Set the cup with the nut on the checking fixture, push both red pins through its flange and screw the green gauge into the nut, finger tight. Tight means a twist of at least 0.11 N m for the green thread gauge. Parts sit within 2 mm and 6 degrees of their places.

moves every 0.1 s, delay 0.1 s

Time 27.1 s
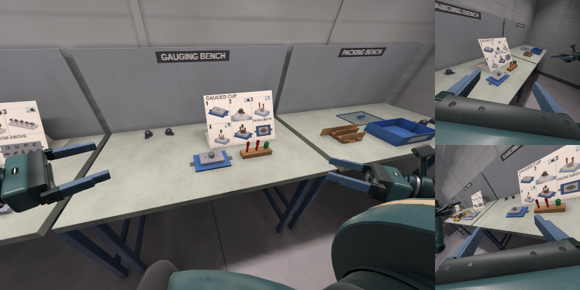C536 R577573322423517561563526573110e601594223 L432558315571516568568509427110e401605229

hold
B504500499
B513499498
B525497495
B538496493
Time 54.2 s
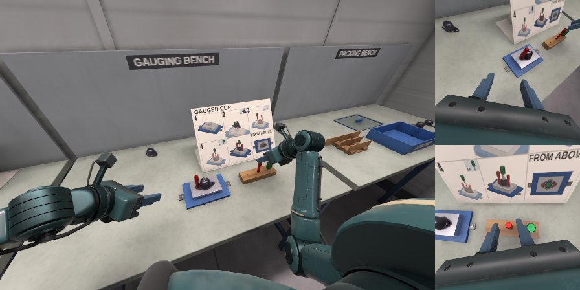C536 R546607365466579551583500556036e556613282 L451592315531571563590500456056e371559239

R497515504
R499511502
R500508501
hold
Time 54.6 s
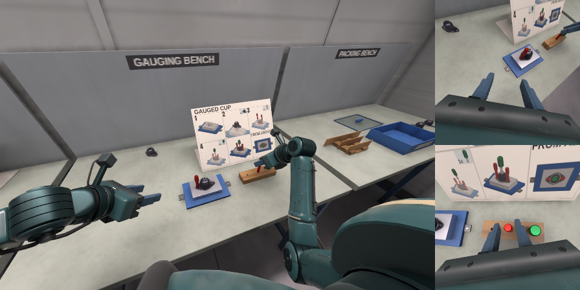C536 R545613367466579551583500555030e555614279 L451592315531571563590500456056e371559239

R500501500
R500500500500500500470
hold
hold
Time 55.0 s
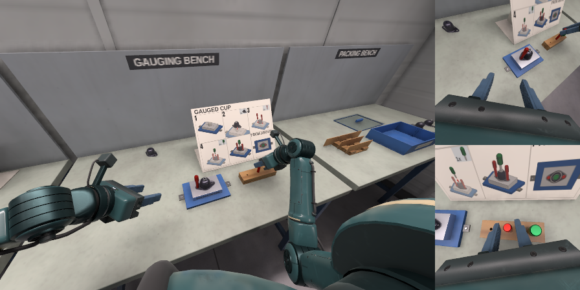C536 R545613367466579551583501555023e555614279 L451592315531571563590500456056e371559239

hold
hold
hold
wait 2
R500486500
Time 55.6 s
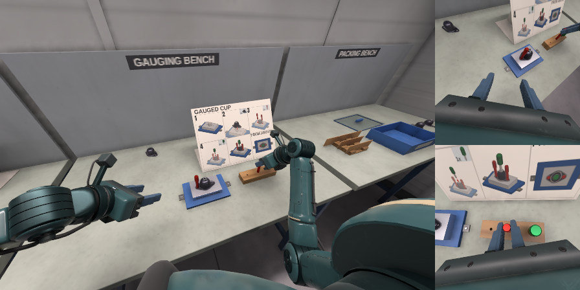C536 R545613367466579551583501555014e555614279 L451592315531571563590500456056e371559239

R498473499500499500500
R487466495500497500500e500492519
R474469491500494500500
R462480487500489500500
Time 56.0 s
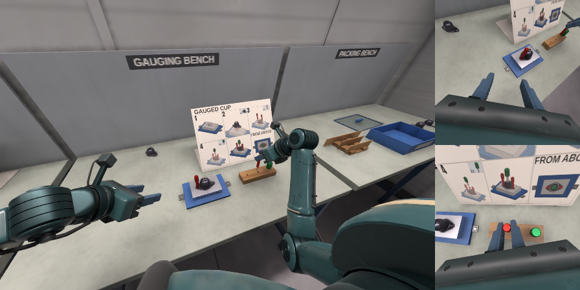C536 R540601365464579549581500559014e554611286 L451592315531571563590500456056e371559239

R453493484500486500500
R449499482500485500500
R448499481500485500500
R449499482499485500500e485500498
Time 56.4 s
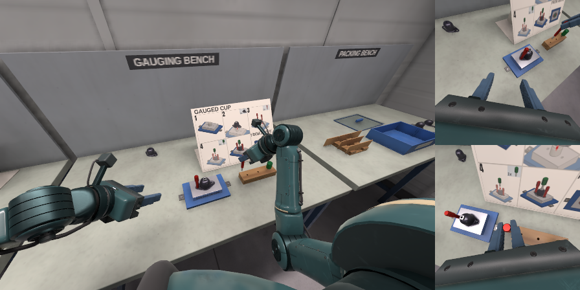C536 R519599358455579541567500574014e546611286 L451592315531571563590500456056e371559239

R449499482499484501500
R451500482500485501500
R453501482500487500500
R465509487500492500500
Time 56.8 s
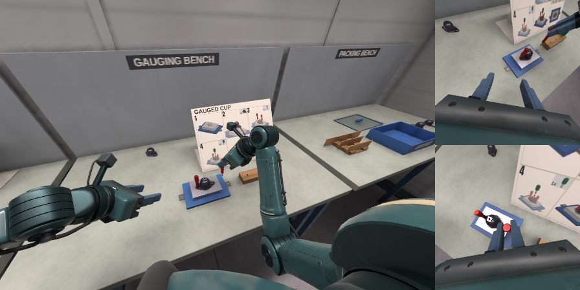C536 R498599350447579530549500587014e539611285 L451592315531571563590500456056e371559239

R481516493
R493513497
hold
hold
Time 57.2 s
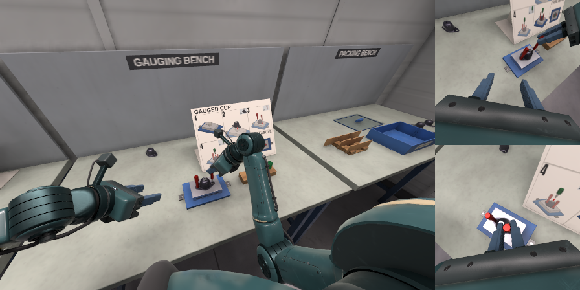C536 R493603348446579528547501588014e538612281 L452592315531571563590500456056e371559239

hold
hold
hold
R501500501
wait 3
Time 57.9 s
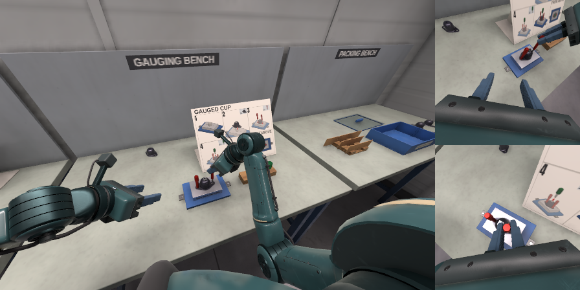C536 R493603349446579529547501588014e538612281 L451592315531571563590500456056e371559239

R500504500
R500509500
R501512500
R501510500
R500506499
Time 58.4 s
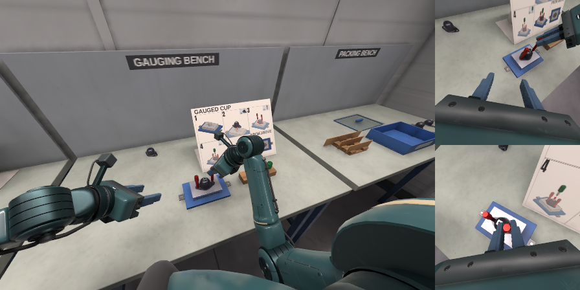C536 R493607349446579528547501588014e539613279 L451592315531571563590500456056e371559239

hold
hold
hold
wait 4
R500504499e504501500
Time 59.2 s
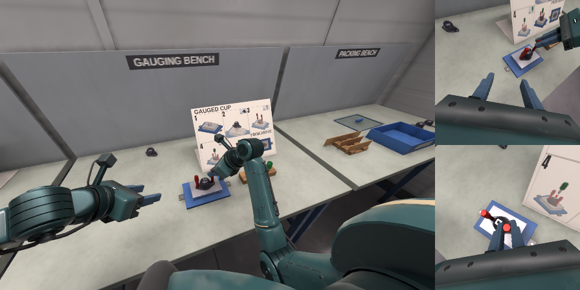C536 R493608348446579529547500588014e539613278 L451592315531571563590500456056e371559239

R500507499
R500509499
R500507499
hold
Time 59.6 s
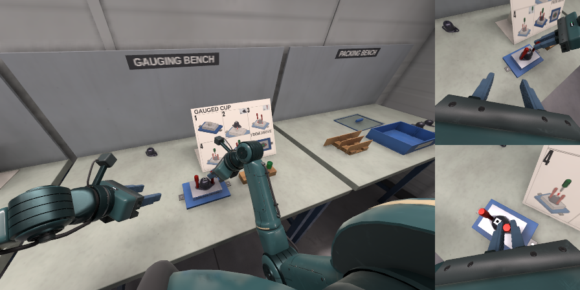C536 R493611348446579529548500588014e540614277 L451592315531571563590500456056e371559239

R500502499
hold
hold
R500502500499500500511
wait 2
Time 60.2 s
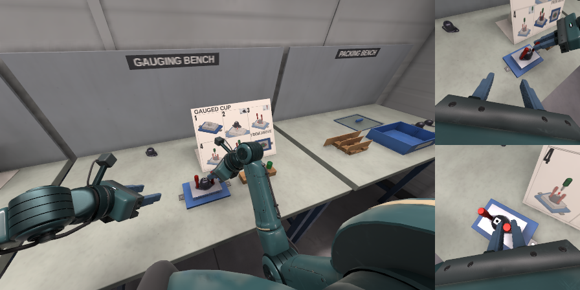C536 R493611348446579529548501588025e540614276 L451592315531571563590500456056e371559239

hold
R502492498
R507479496
R513471496500496498500
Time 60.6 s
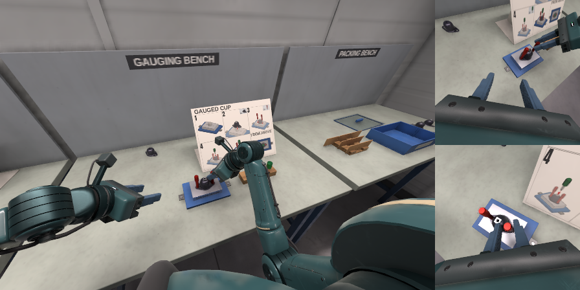C536 R494607347446579528548501588025e540614278 L451592315531571563590500456056e371559239

R517472497501491494500e511489529
R522482501501487491521e529487534
R527494507500485490500e544486533
R531503511500485490500e547485527
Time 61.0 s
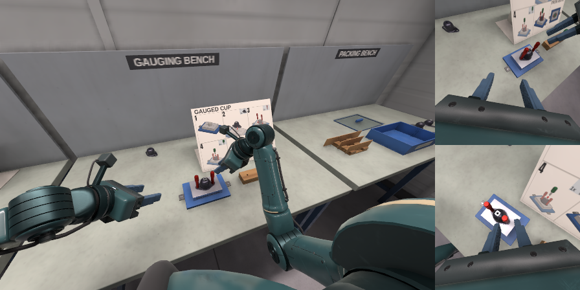C536 R504599348451585521532495595038e551609291 L451592315531571563590500456056e371559239

R532505512500485490500e544483522
R531505512501485490500e539482518
R531504512501485490500e540479517
R531504512501486490500e541476515
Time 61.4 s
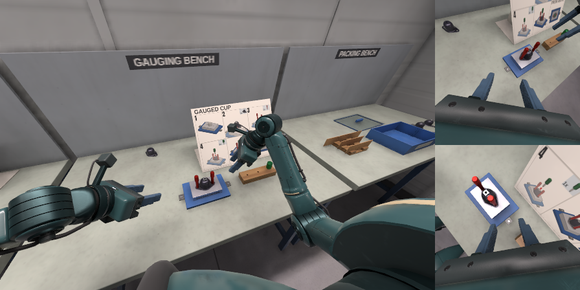C536 R517601353460591511509492599046e569601299 L451592315531571563590500456056e371559239

R532504513500486490500e541472514
R532504513500485491500e538470512
R532504513501485490500e535469510
R532504513501485490500e531469508
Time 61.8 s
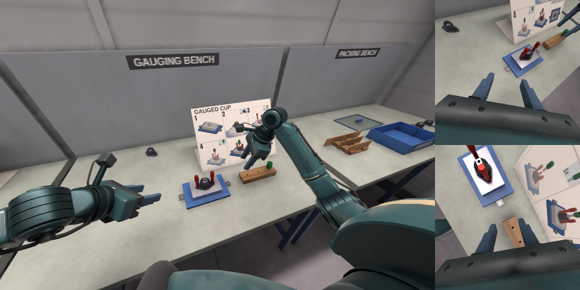C536 R531603358472596505486491599046e585589304 L451592315531571563590500456056e371559239

R532504513501486490500e528468507
R532504513500486491500e524469506
R532504513500486491500e519471505
R532505513501486490500e514477503
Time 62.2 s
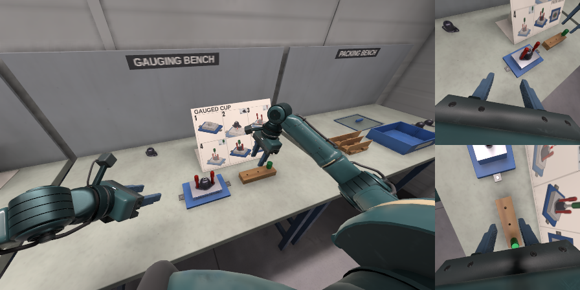C536 R545605364485599500465495593046e595575307 L451592315531571563590500456056e371559239

R532507513501485490500e508485502
R530510512501486491500e505492501
R526515511501489493500e504496499
R518514508501481495500
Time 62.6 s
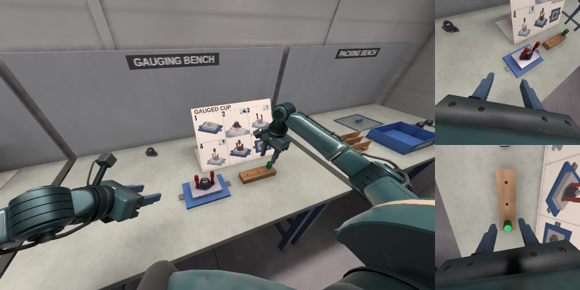C536 R557609369498600500447499585046e598571307 L451592315531571563590500456056e371559239

R508508503501463497500
R502501501501449499500
R500499500501444499500
R500500500501443499500
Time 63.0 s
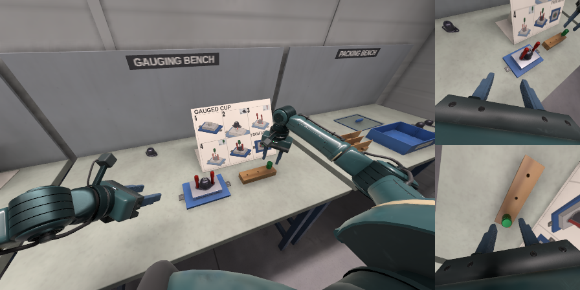C536 R560611370500600500406500534046e599569307 L451592315531571563590500456056e371559239

R499500500500444500500
R500500500500444500500
R500500500500443499500
R500500499501443499500
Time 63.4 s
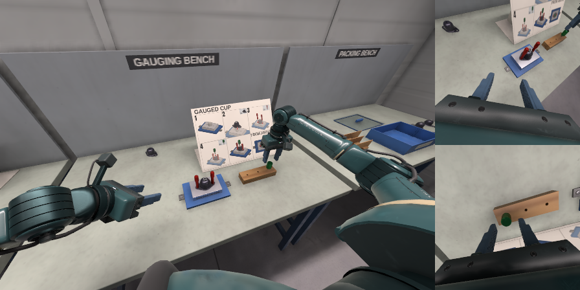C536 R559611370500600500411500453046e600567308 L451592315531571563590500456056e371559239

R500500500501444500500
R500500500500444500500
R500500500500444499500
R500500500501444499500e502492502
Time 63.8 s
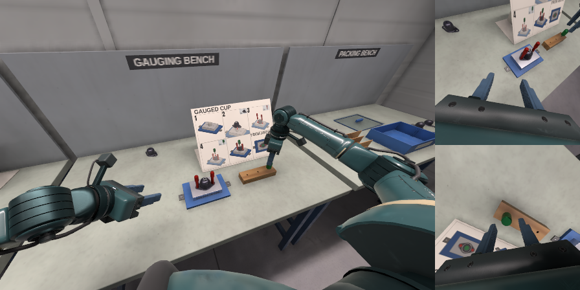C536 R559611370500600500474500403046e601565308 L451592315531571563590500456056e371559239

R500500500501444499500
R500500500500456500500
R499500500500477500500
hold
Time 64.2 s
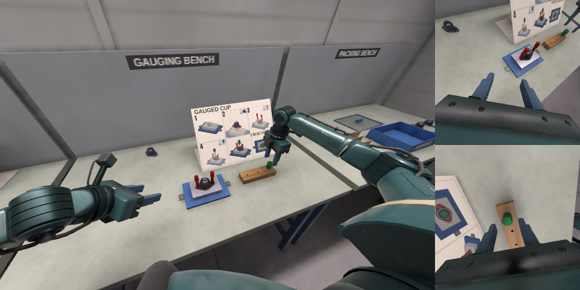C536 R559611370500600500533500406046e601563308 L451592315531571563590500456056e371559239

hold
hold
R502509500
R504518500500500499491
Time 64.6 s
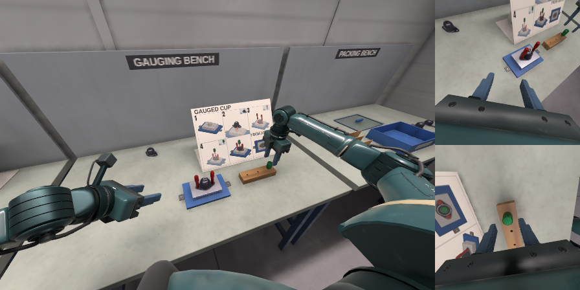C536 R560612370500600500534500406046e602564308 L451592315531571563590500456056e371559239

R503519500
R501515500
R500510500
R500507500
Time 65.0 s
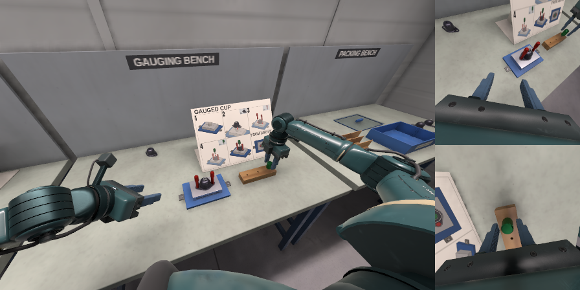C536 R560618370501600500534500406037e601565307 L451592315531571563590500456056e371559239

R500504500
hold
hold
R500500500500500500463
hold
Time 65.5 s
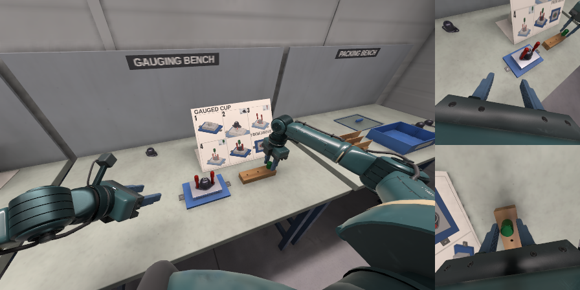C536 R560620370501600500534500406037e601566307 L451592315531571563590500456056e371559239

hold
hold
hold
hold
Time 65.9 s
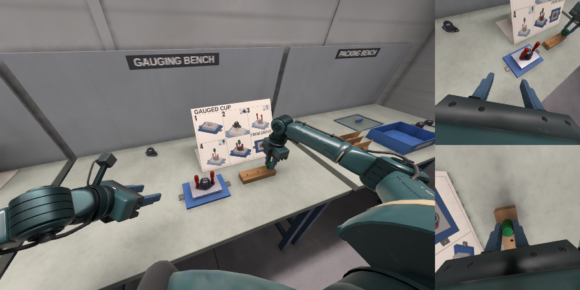C536 R560620370501600500534500406023e601566307 L451592315531571563590500456056e371559239

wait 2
R500487500500498500500
R500474500500494500500
R498466499500489500500
R493466497500484500500
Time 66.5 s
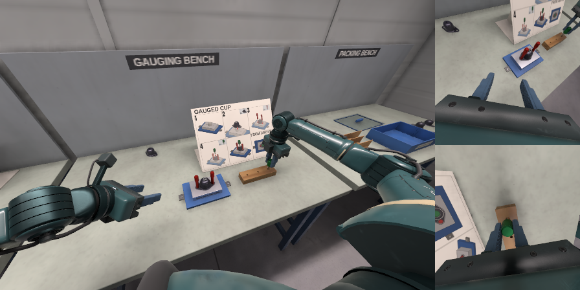C536 R560613370501600500539500408023e602563308 L451592315531571563590500456056e371559239

R485470495500482500500
R477476492500482500500
R471484489500482499500
R468489488500482499500
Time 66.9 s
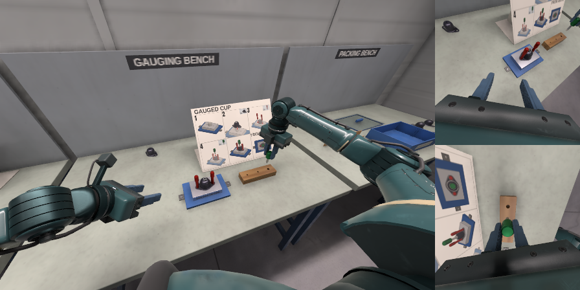C536 R553601367501600501562500421023e599561311 L451592315531571563590500456056e371559239

R465492488499482500500
R466493488499482500500
R466493488500481500500e485497511
R466493488500482501500e487491511
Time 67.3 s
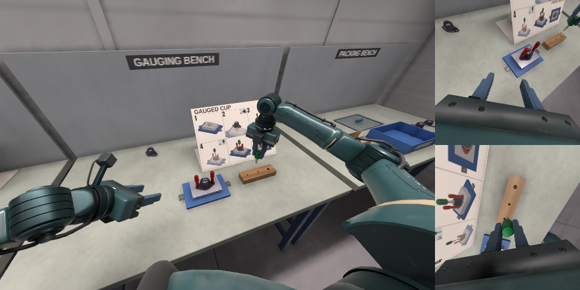C536 R538598362501600500581499441023e592561315 L451592315531571563590500456056e371559239

R466493488500482501500e485489512
R466493488500482500500e484488512
R466493488500482500500e481491512
R466492488500482500500e481491511
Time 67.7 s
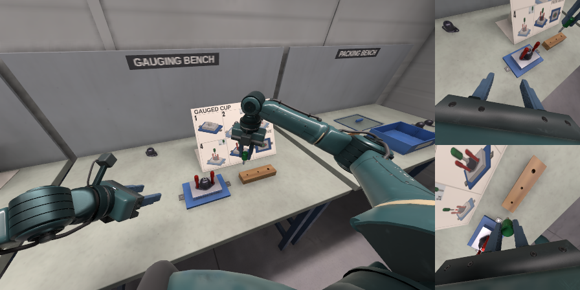C536 R524594357501600501594499465023e585557321 L451592315531571563590500456056e371559239

R466493488500482500500e480488511
R466493488500482500500
R466495487500482500500
R465496487500482501500e475493509
